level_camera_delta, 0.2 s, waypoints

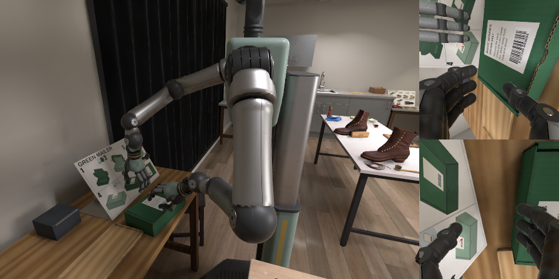R -349 569 881, -8 100 2, 92 8 -38, 76, tips 0 -48 145, 23 46 147, 0 46 146, -23 46 147. L -208 556 740, -74 59 32, 55 81 -21, 36, tips 0 28 145, 23 -26 147, 0 -26 147, -23 -26 147. Base. Camera 688, 0 36 93, 100 -1 0

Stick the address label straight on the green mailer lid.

R500500500500500500499t500501500i500499500m500500500r500500500 L524507495498505501501t500500500i500500500m500500500r500500500 B500500500
